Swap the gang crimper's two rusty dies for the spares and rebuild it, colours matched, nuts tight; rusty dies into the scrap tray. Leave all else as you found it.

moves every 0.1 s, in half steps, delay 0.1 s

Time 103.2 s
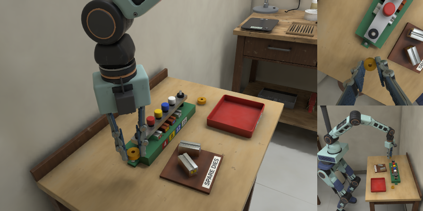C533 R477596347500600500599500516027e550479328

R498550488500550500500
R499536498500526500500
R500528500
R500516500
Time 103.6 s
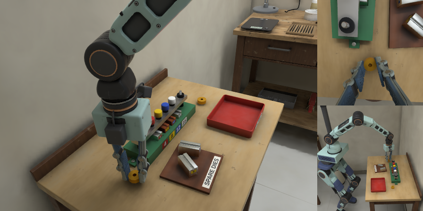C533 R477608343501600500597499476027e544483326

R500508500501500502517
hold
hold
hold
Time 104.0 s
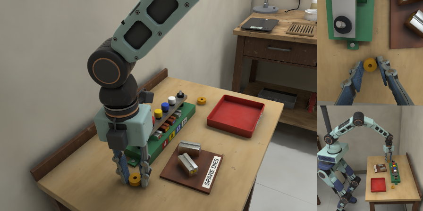C533 R477610343500600500597500475041e543484327

hold
hold
R500480500500502500500
R501460502500504500500
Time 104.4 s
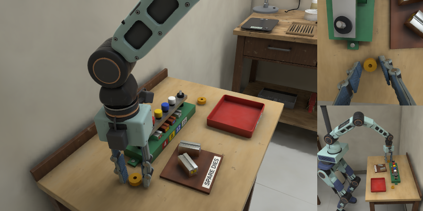C533 R477610343500600500597500475044e544484327

R505444509500508500500
R508436518499510498500
R515428539499512498500
R523424564500514500500
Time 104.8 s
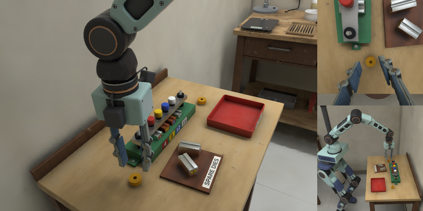C533 R478597346500600500595500469044e548478325

R532434589498516501500
R539452603498518501500
R542476613500518500500
R543494614502518499500
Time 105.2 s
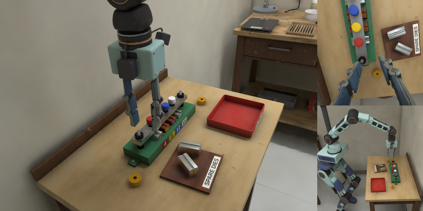C533 R485584366499600499591500458044e555475328

R537518604499516498500
R530536583500514500500
R517546549502510499500
R508546518502506499500
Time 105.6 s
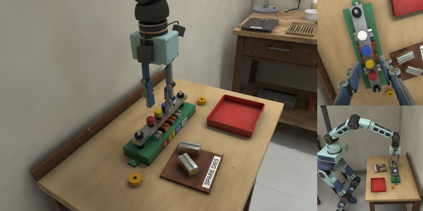C533 R493589386500600499585500448044e558483336

R499540503e498518513
R500532500502500499460
R500516500502500499460
R499506498501500502460
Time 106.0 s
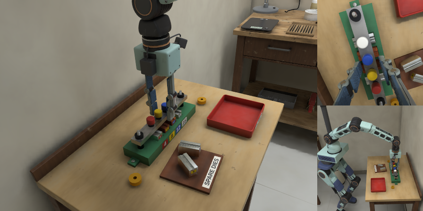C533 R493597387501600499584499446038e557488340

R500500500501500502467
hold
R500500500
hold
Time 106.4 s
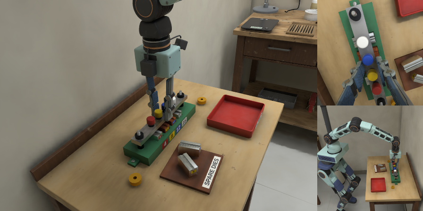C533 R493597387500600500584500446030e557488340

hold
R500484500
R500468500
R500452500
R498450501
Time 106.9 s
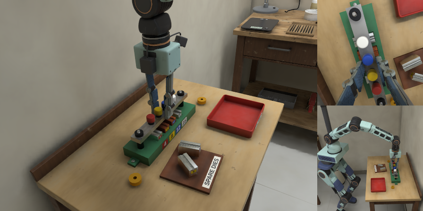C533 R493594387500600499584500446030e557487339

R494448502
R486456503
R470476504
R453502510
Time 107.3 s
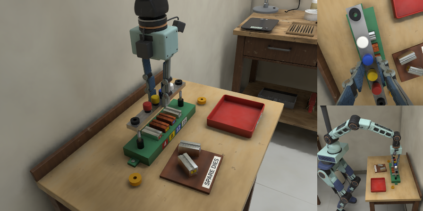C533 R491585388500600499584500446030e558484337

R441524511
R435536513
R437550513
R445558512
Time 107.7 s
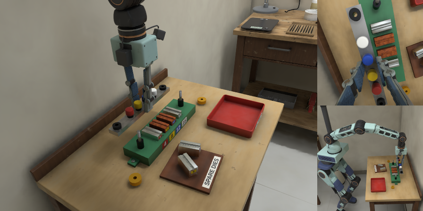C533 R478592390500600499584499446030e548496339

R463558508
R479548505
R493534504
R498522501
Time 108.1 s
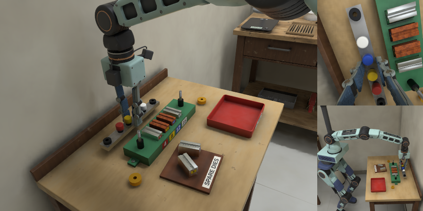C533 R471606391500600499584499446030e539512339

R500512500
R502508499
R502504499
R500506500500500500512
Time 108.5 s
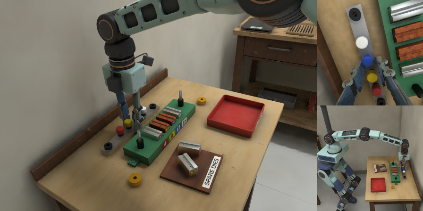C533 R471610392500600500584500446030e538515339

hold
hold
hold
R502502499
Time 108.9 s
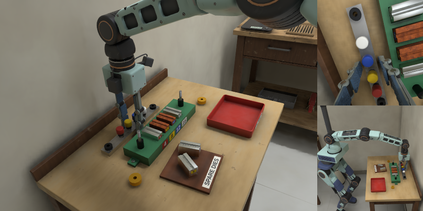C533 R471610392500600500584500446042e538516339

hold
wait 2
R500480500
R500458500
R504440499
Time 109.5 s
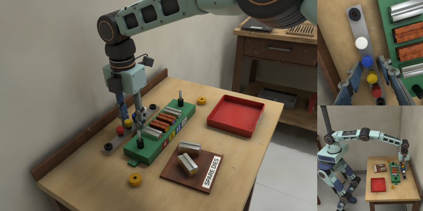C533 R471609392500600500584500446042e538515339

R515436499500500500524
R548438499
R585452497
R602478497
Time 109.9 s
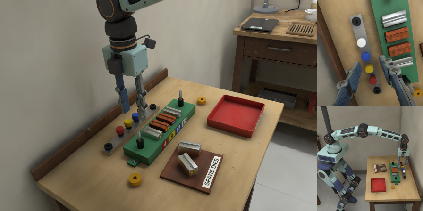C533 R475596392500600500584500446051e543503339

R594508496
R564534495
R533544497
R510542499
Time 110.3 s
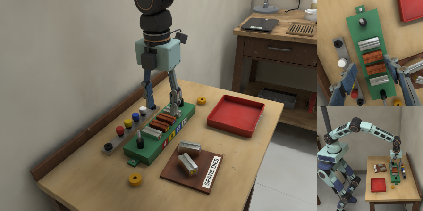C533 R494596391499600500584501446066e557488340

R504532501
R500518500
hold
hold
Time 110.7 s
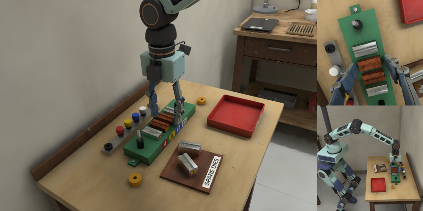C533 R496603391500600500584500446066e557491342

R500500500499500498460
R500500500499500498460
R500500500500500500460
R500498500501500502460
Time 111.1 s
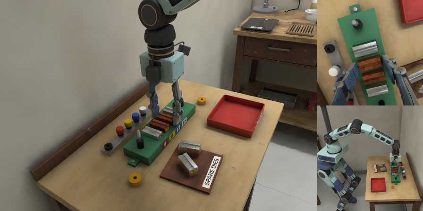C533 R496603391500600500584499446052e557492342

R500498500500500500490
R500500500500500500490
R500500500500500500490
hold
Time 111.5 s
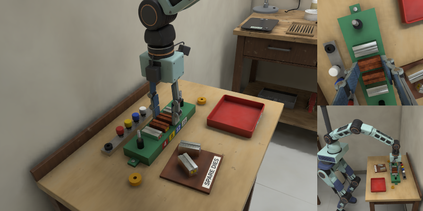C533 R496603391500600500584500446051e557492342

hold
hold
hold
R500482500
R503464501
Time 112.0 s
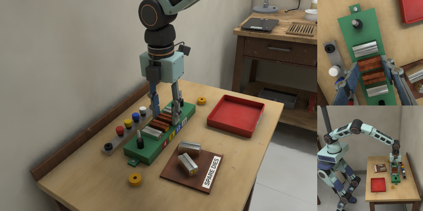C533 R496603391500600500584500446051e557492342

R509450503
R522450503
R554460511
R586474518
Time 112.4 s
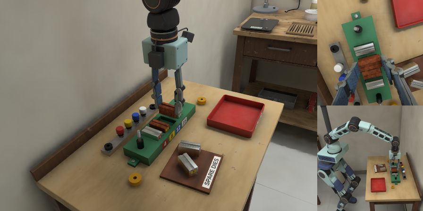C533 R499593392500600500584500446051e560486340

R607488523
R611494522499498498500
R610500520e568480502
R611504522499498498500e568484502
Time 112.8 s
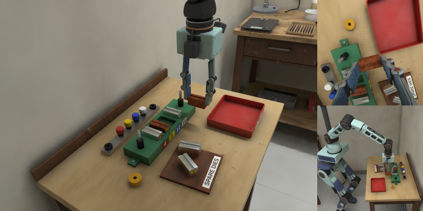C533 R522591396500600500585500447051e573478340

R604510522
R589512519
R568516513
R552516510500498500500
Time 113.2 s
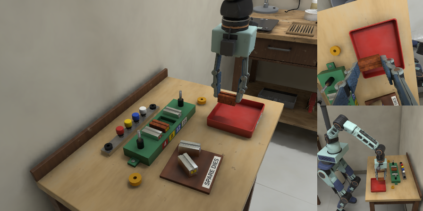C533 R543593401500600500585500447051e586476340

R534518508
R522518503
R511512501
hold
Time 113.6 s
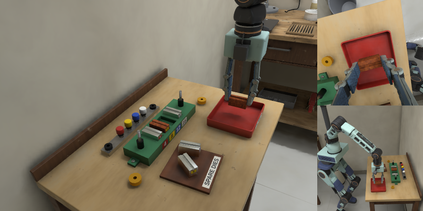C533 R550597402500600499586500448051e590477341

hold
hold
R505510509500502500500
R509522514
R508528510500502500500
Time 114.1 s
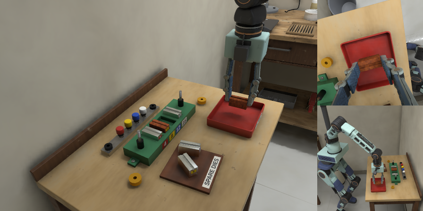C533 R550598403500600500585500448051e591478342

R504526505
R500522500
R500520500
R500512500
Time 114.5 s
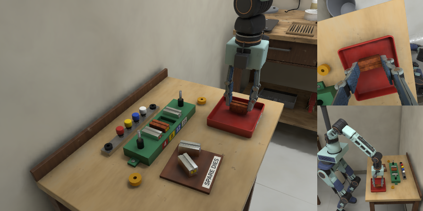C533 R551604404500600500585500447051e590481345

R500506500500500500515
hold
hold
hold
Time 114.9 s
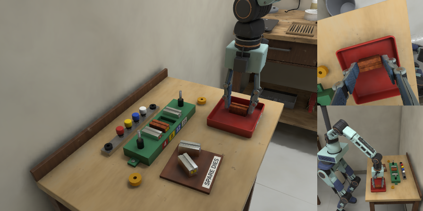C533 R551606404500600500585500447064e590482345

hold
hold
R499482498
R497466497500498500500
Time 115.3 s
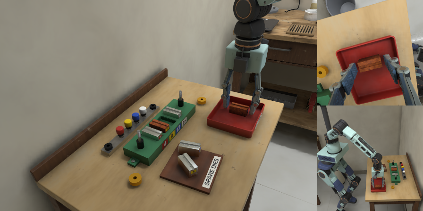C533 R551606404500600500585500447066e590482345

R487458487500496500500
R472462473500494500500
R453466453500492500500
R436472435500490500500
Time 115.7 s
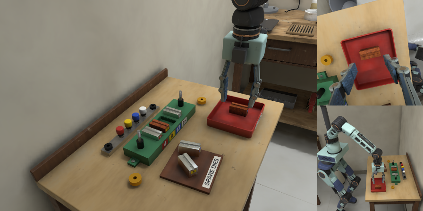C533 R547597400500600500586500450066e590477341

R425478426500490500500
R421486423499490498500
R421492421497488499500
R420498419498488501500
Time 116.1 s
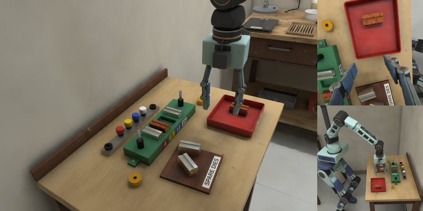C533 R531593384500600500590500457066e582471335

R427504425500490500500
R431508432500492500500
R445510449498492501500
R462514462498494501500
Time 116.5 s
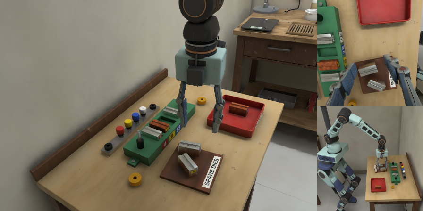C533 R515594368501600500593500464066e573468330

R477516476499496503500
R484518484
R491512492500498500500
hold
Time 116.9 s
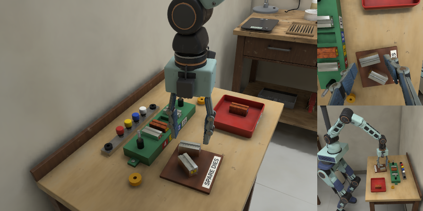C533 R510598363500600500594500466066e569470330

hold
hold
hold
R500516500
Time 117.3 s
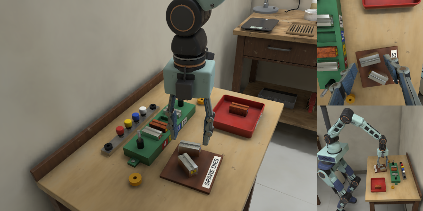C533 R510598363500600500594500467066e569470330

R500530500500502500500
R500534500
R497526499
R499514498
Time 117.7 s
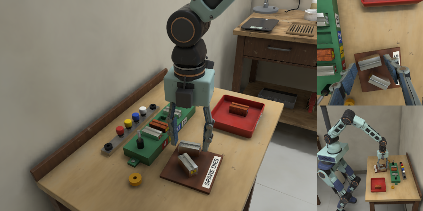C533 R510603363500600499594499466066e567473332

R500506500
hold
R500500500500500500460
R500498500500500500460
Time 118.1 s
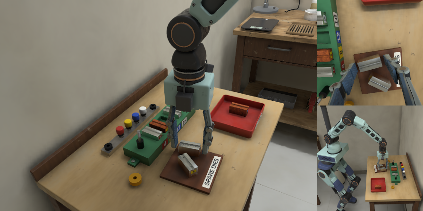C533 R510605363500600500594500466066e566474333

R500500500500500500460
R500500500500500500460
R500500500500500500490
R500500500500500500490
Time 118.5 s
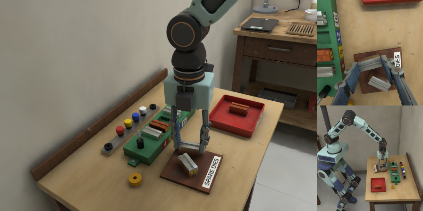C533 R510605363500600500594500466052e566474333

R500500500500500500490
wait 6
R497486505500502500500
R494470513500504500500
R487462525501508502500
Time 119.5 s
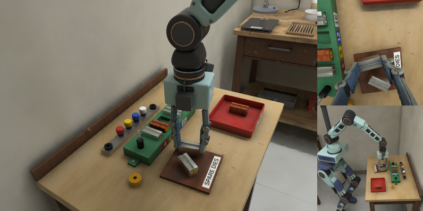C533 R510604363500600500594499465051e567473332

R481462538500510500500
R469464559500512500500
R460466575500516500500
R457476580500516500500
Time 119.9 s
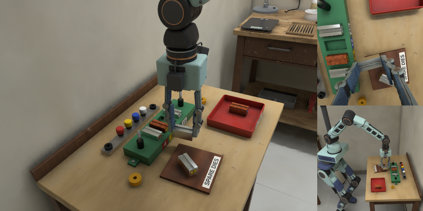C533 R505596372500600500591500459051e566474333

R460486577503514501500
R468500561503512501500
R477510546503510501500
R487520525503506501500
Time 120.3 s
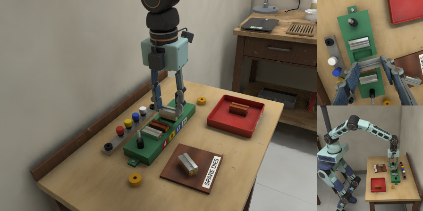C533 R497593388501600499586499449051e560485339

R495522510501504502500
R499514503
hold
hold
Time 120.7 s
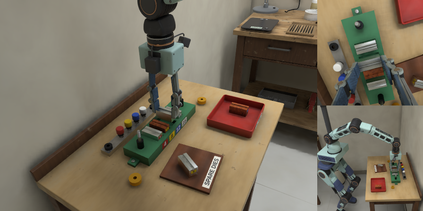C533 R496597391500600499584500446051e558489341

hold
R499504498
R499510498
R499512498
R500514500
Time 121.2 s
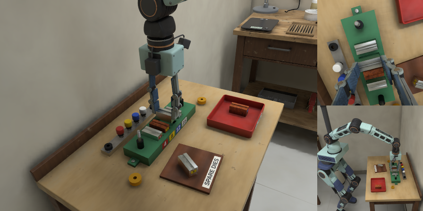C533 R495598391500600499584500446051e558490341

R502518499
R502518499
R500512500
hold
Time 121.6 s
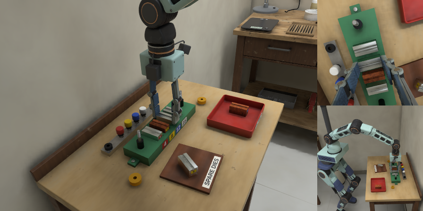C533 R496602391500600499584500446051e557492342

hold
R500502500500500500515
hold
hold
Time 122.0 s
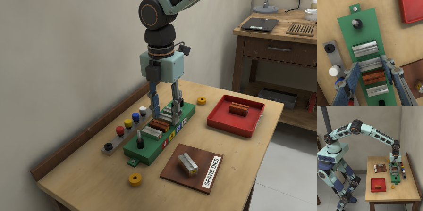C533 R496603391500600499584500446051e557492342

R500500500
hold
hold
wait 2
R497482497
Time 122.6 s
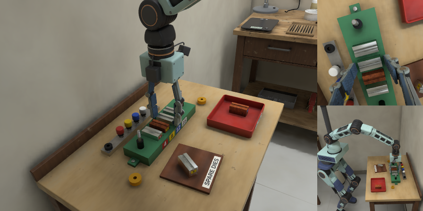C533 R496603391500600499584500446066e557492342

R492464490
R483458474
R479472463
R481502468
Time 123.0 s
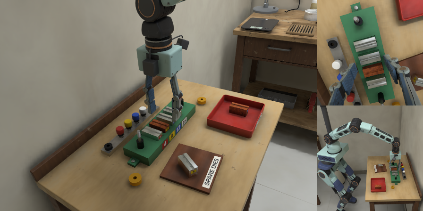C533 R494597388500600499584500446066e557488340

R487528481
R495538491
R497530499
R500518500
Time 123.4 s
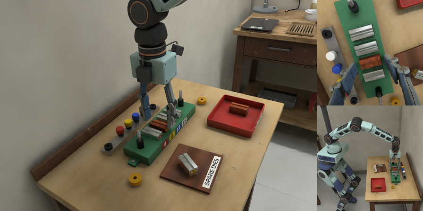C533 R491600383500600499584499446067e555489339

hold
hold
R500498500500500500460
R500500500500500500460
